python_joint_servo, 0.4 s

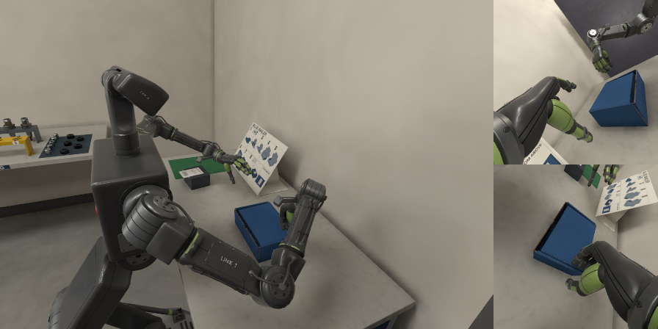R joints 53 31 -38 92 75 -96 -38, 491 -144 948, -3 -15 -99, 15 98 -15, 31, tips 15 23 124, 21 70 125, 4 70 125, -12 70 121, -28 72 109. L joints 79 73 -104 97 10 39 62, 479 225 971, 31 -63 -71, -31 64 -70, 96, tips 15 12 123, 24 -106 124, 6 -107 125, -10 -40 68, -21 -39 62. Torso joints 428. Base. Camera 9 -707 1569, 42 79 -45, 89 -45 5
right.servo_j([0.932, 0.535, -0.662, 1.598, 1.311, -1.671, -0.660])
right.gripper.move(0.031)
right.move_thumb(0.015, 0.023, 0.124)
right.move_index(0.021, 0.070, 0.125)
right.move_middle(0.004, 0.070, 0.125)
right.move_ring(-0.012, 0.070, 0.121)
right.move_little(-0.028, 0.072, 0.109)
left.servo_j([1.372, 1.277, -1.813, 1.693, 0.177, 0.688, 1.074])
left.gripper.move(0.096)
left.move_thumb(0.015, 0.012, 0.123)
left.move_index(0.024, -0.106, 0.124)
left.move_middle(0.006, -0.107, 0.125)
left.move_ring(-0.010, -0.040, 0.068)
left.move_little(-0.021, -0.039, 0.062)
torso.move(0.428)
base.move(0.000, 0.000, 0.000)

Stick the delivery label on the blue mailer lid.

right.servo_j([0.930, 0.538, -0.660, 1.609, 1.312, -1.672, -0.654])
right.move_thumb(0.015, 0.024, 0.124)
right.move_ring(-0.012, 0.070, 0.122)
left.servo_j([1.373, 1.284, -1.813, 1.701, 0.176, 0.686, 1.073])
left.move_index(0.024, -0.106, 0.125)
left.move_middle(0.007, -0.106, 0.126)
left.move_ring(-0.010, -0.040, 0.067)
left.move_little(-0.021, -0.039, 0.060)
base.move(-0.007, -0.002, 0.051)
